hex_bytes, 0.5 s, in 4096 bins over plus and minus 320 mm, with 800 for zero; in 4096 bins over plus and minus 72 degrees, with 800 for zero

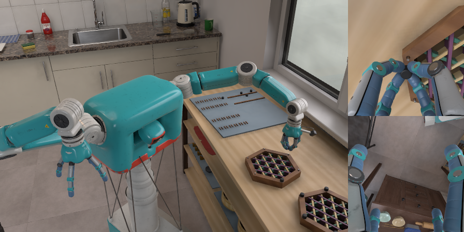R -295 630 725, 0 100 0, 99 0 -16, 126, tips 0 -73 123, 72 0 123, 0 72 123, -72 0 123. L 515 899 1205, 0 100 -1, 19 -1 -98, 10, tips 0 12 122, 12 0 122, 0 -11 122, -12 0 122. Base. Camera 974, -1 51 86, 100 3 0

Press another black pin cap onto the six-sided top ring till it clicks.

8008008008008008000008008008008008008008008008008008008007FF81B80A8017FD818FFF800800800800800800800800800800800800800800800
